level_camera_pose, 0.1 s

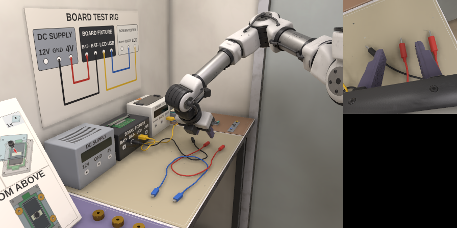R 109 373 917, 39 70 60, 83 1 -55, 46. Base. Camera 430, 0 32 95, 100 0 0
R527593479539570560583501445046 B500500500

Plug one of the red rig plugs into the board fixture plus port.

R528594480539571559583501445046
